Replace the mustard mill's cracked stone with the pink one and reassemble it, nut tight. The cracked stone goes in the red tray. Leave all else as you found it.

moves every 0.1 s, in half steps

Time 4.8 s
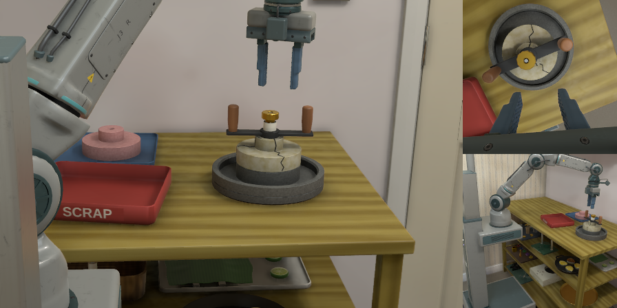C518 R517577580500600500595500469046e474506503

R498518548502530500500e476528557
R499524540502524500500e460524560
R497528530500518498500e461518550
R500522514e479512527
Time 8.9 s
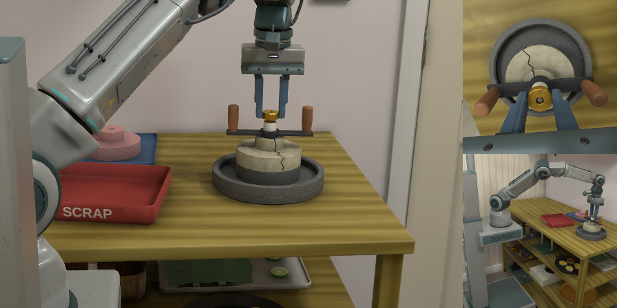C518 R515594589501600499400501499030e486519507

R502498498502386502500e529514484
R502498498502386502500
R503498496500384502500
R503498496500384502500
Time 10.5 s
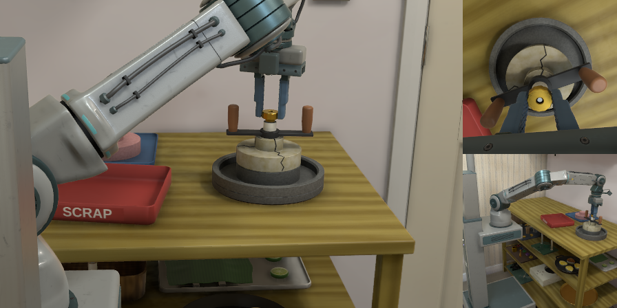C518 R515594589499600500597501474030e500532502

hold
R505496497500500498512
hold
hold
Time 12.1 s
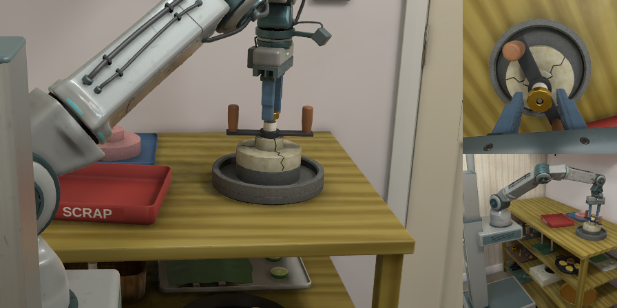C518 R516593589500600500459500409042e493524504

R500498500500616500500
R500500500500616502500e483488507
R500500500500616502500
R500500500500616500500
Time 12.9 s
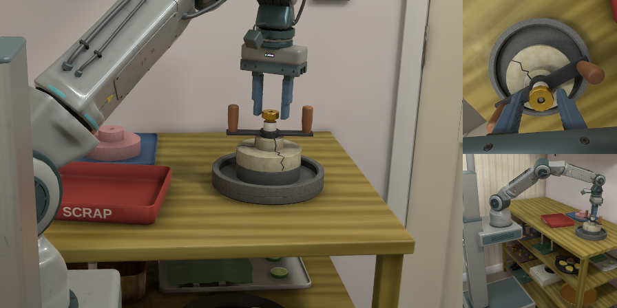C518 R516593589500600500413500550042e484518507

R498500500500614500500
R498498500500616502500e482494511
R500500502500616502500
R502500502500616502500
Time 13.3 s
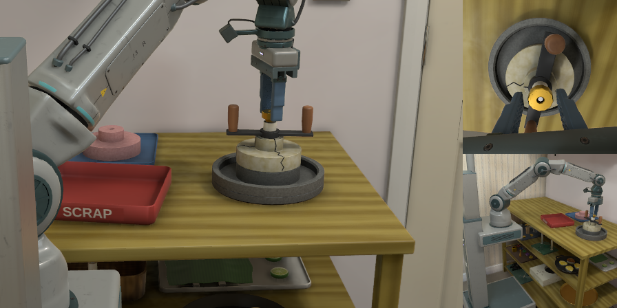C518 R515593589500600500478500598042e480516510

R500500502500616500500
R500500500498616500500e482494511
R498500498498616502500
R500502498500616502500
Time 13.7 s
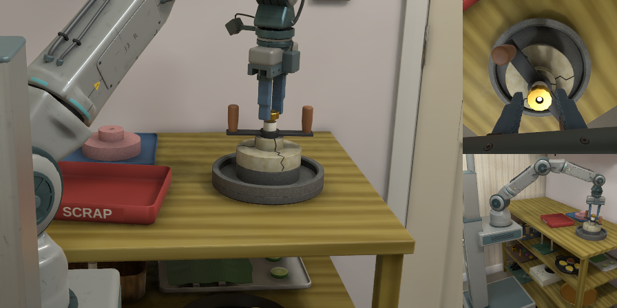C518 R516593589500600500558500581042e475515512

R500500500500614500500
R498500502500614500500
R500500502500616500500
R500500500500614502500e484500510
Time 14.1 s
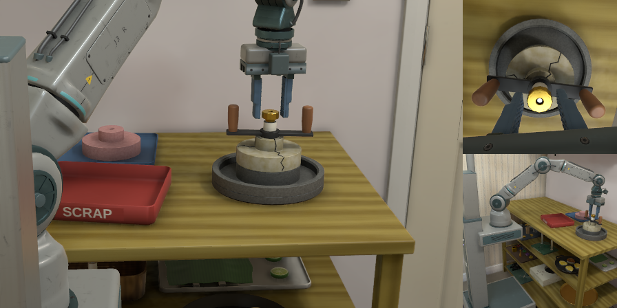C518 R515593589500600500599500512042e470514515

R500498500500598502500
R500500500500578500500
R500500500498544500500
R500500500500516500500
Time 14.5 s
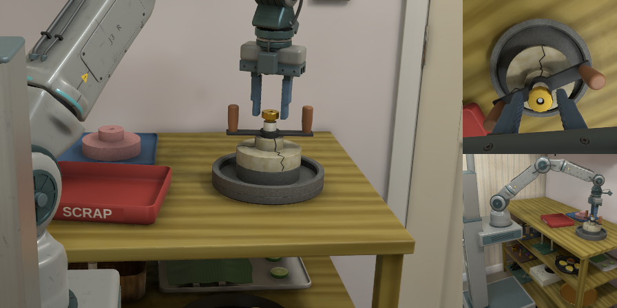C518 R515593589500600500594500467042e468514517

hold
R500500498500500500500
R498500500500500500460
R500500500500500500460
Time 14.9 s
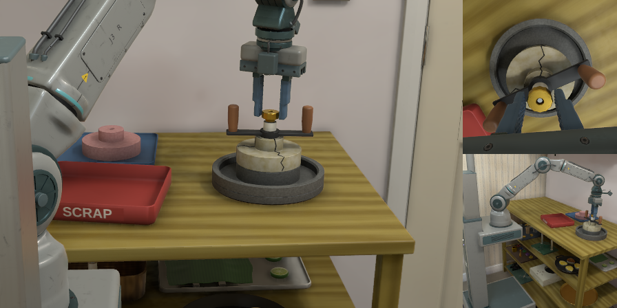C518 R515593589500600500594500466036e468514517

R500500500500500500464
hold
R500498500500494500500
R500500500500470500500
R500500500500442500500
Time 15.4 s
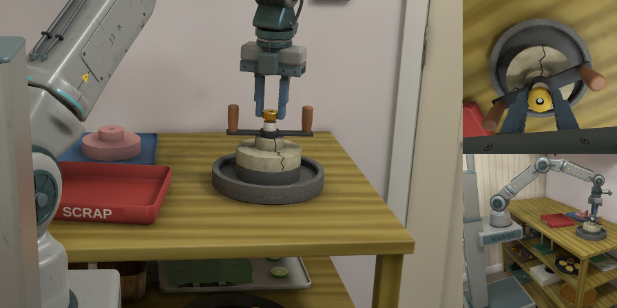C518 R515593589500600500597500474030e468514517

R500500500500414498500
R500500500500394498500e523500485
R500500500500386498500
R500500500502384498500
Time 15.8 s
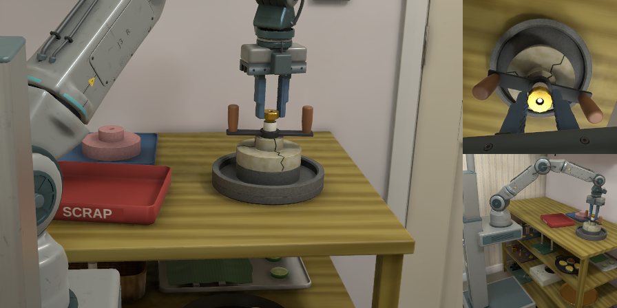C518 R515593589499600499590501543030e472515515

R500500500502384498500
R502500500502384498500
R502500500504384499500e523502482
R502500500504384499500
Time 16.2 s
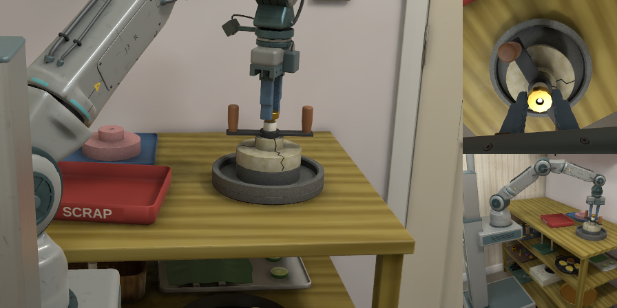C518 R515593589500600499529501596030e476516512

R502500500504384499500
R502500500504386499500
R502500502504386501500e523506482
R502498502504384501500
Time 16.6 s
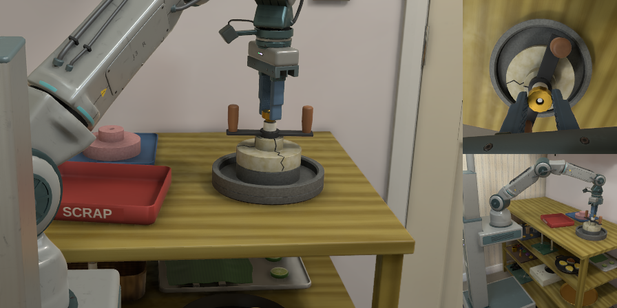C518 R515593589500600498458502591030e480517510

R502498502504384501500
R502498502504384501500
R502498502504384503500e527510482
R500498502504384503500
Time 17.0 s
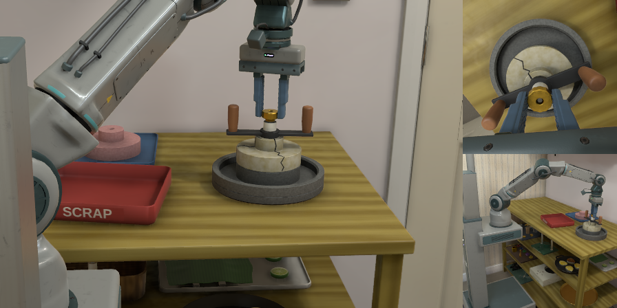C518 R515593589501600499402502520030e485519508

R500498502504384503500
R500498502502384502500
R500498502502384502500e528520488
R500498502502384502500
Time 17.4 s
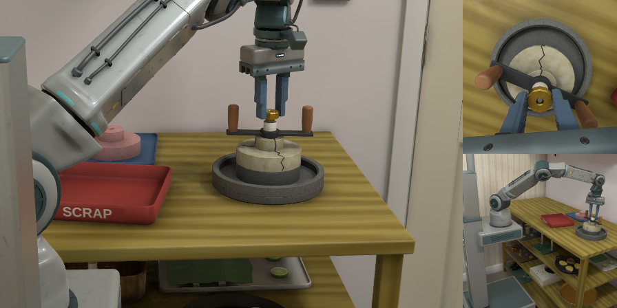C518 R515593589501600500420501441030e489521505

R500498502500384502500
R500498500500384502500
R500498500500384502500
R500498500500384502500e523524496
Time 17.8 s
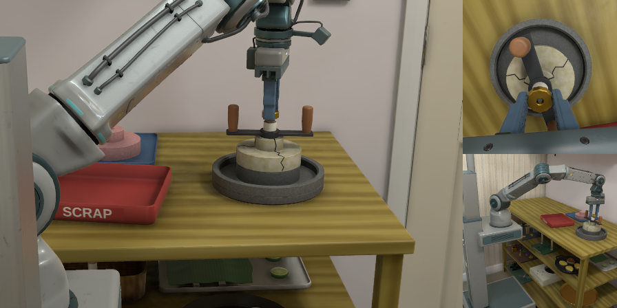C518 R515593589501600501490501400030e493524503

R500498500498384500500
R500498500498384500500
R500496500498386500500
R500496500498388500500e516522499
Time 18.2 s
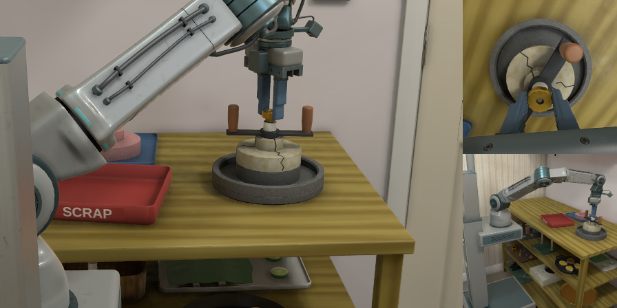C518 R515593589500600501567501426030e497528502

R500496500498402498500
R500494500500422498500
R500494500500454498500
hold
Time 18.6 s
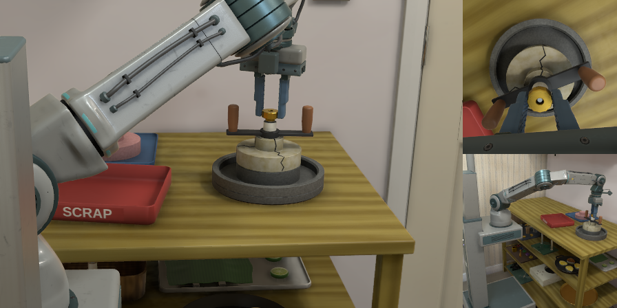C518 R515593589499600500596501471030e500531502

hold
hold
R502494500500500498512
hold
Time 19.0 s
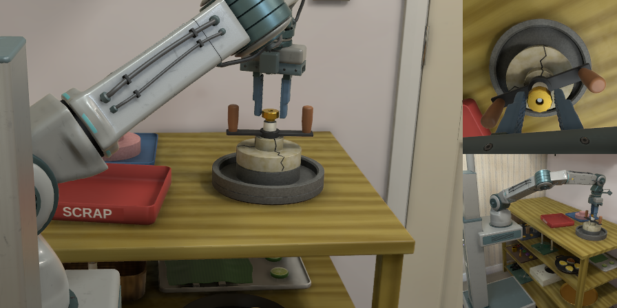C518 R515593589500600500596501474036e500532502

hold
R498502500
R498502500500516500500
R500502498500544500500
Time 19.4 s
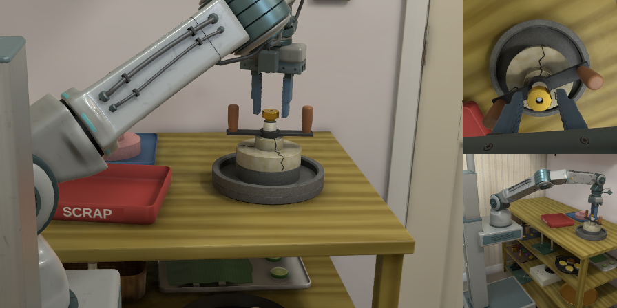C518 R515593589500600500595500470042e499531502

R500500498500574500500
R498500500500596502500e489488504
R498500500500610502500
R500500500500616502500
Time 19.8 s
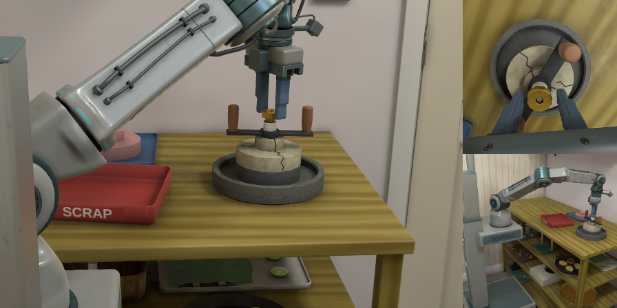C518 R515593589500600500558500419042e497528502

R500500500500616500500e485484506
R500500500500616500500
R500502500500616502500
R498498500500616502500
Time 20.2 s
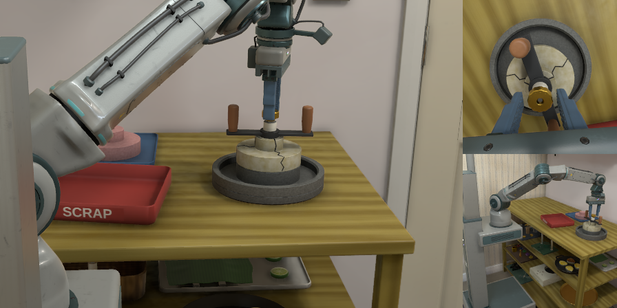C518 R515593589500600501469500405042e493524504

R498498500500616500500
R500500500498614500500e483488507
R500500500500614502500
R500500500500616502500
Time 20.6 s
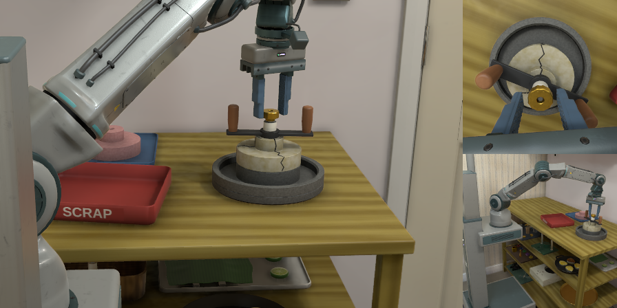C518 R515593589500600500409500459042e489521505

R500498500500616500500
R500500500500616500500
R500502500500616502500e482490509
R500500500500616502500
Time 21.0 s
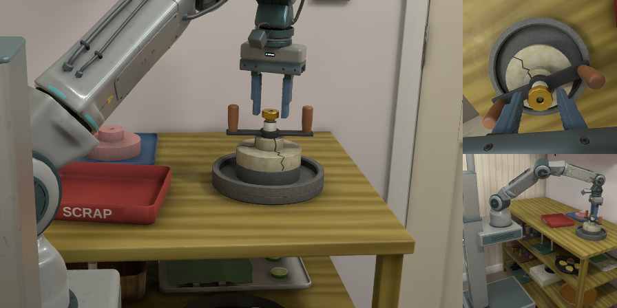C518 R515593589500600500408500540042e484518507

R500500500500616502500
R498500500500616500500
R500500498498616500500e482494509
R500500500500614502500
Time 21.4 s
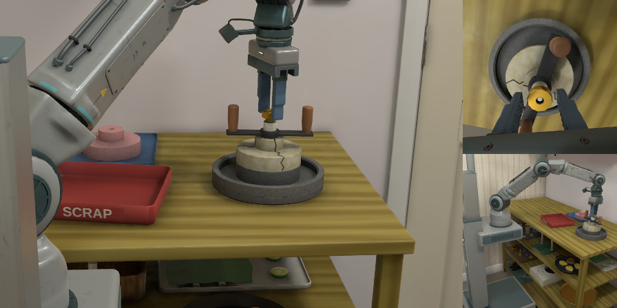C518 R515593589500600500468500595042e480516509

R500500500500614502500
R498498500500616502500
R498498502500616500500
R502500500500616500500
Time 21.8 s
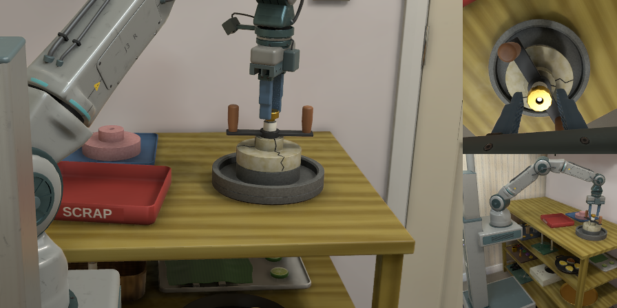C518 R515593589500600500549500587042e475515512

R500502500500616502500e484498510
R500502500500616502500
R500500498498616502500
R500498500498616500500
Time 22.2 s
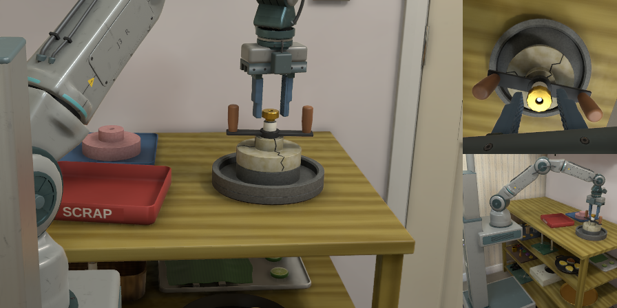C518 R515593589500600500598500522042e471514515

R500500500498606500500
R500500500500588500500
R500500500500560500500
R500500500500530500500
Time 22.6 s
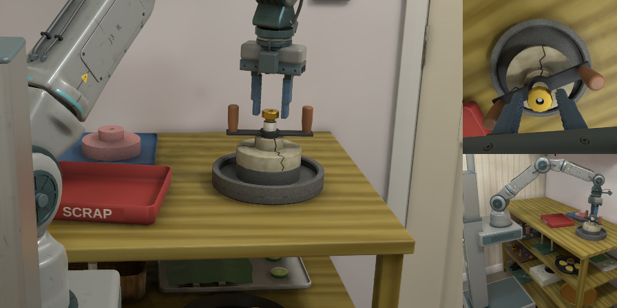C518 R515593589500600500595500467042e467514517

hold
hold
hold
R500500500500498500460
R500500500500500500460e507498495
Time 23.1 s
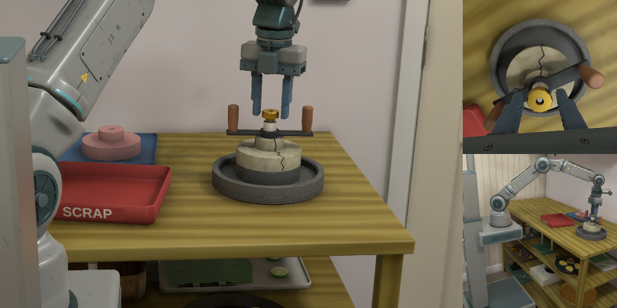C518 R515593589500600500594500466033e467514517

R500500498500500500466
hold
R500500498500484500500
R500500500500456500500
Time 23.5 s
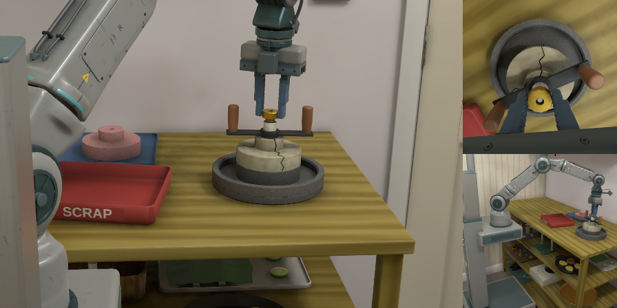C518 R515593589500600500594500467030e468514516

R500500500500426500500
R500500500500402498500
R500500500500390498500
R500500500502386498500
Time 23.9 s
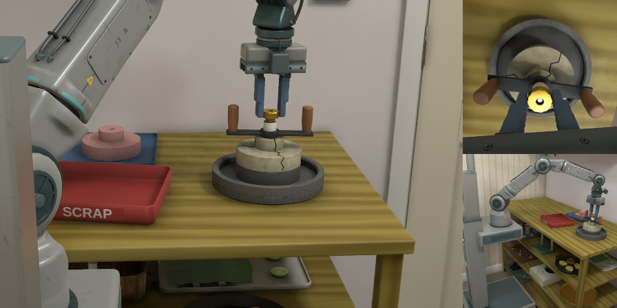C518 R515593589500600500597500523030e471514515

R500500500502384498500e525502482
R500500500502384498500
R502500500502384498500
R502500500502384498500
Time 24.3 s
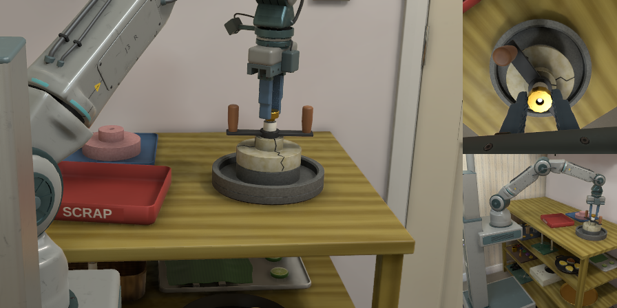C518 R515593589500600499548501588030e476515512

R502500500504384499500
R502500500504384499500e525504482
R502500502504384499500
R502500502504384501500
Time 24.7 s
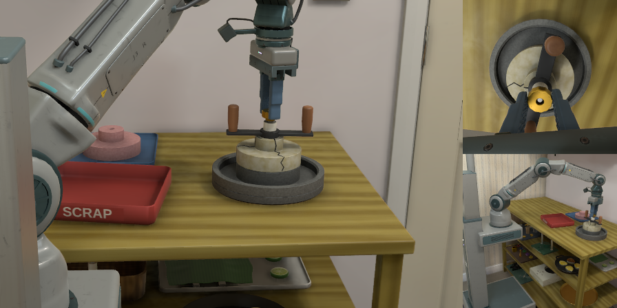C518 R515593589500600499467501595030e480517510

R502500502504384501500
R502500502504384501500
R502498502504384501500e527510484
R502498502504386501500
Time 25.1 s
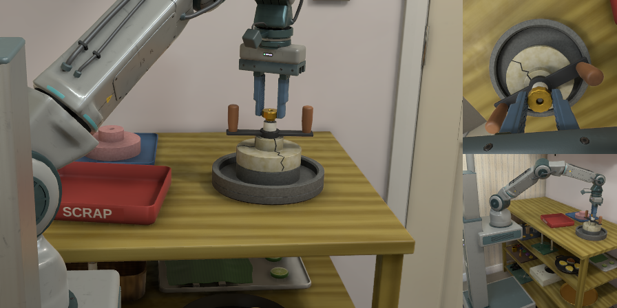C518 R515593589501600499404501529030e484519508

R500498502502386500500
R499498504502384502500
R499498504502384502500
R500498502502384502500e526518490
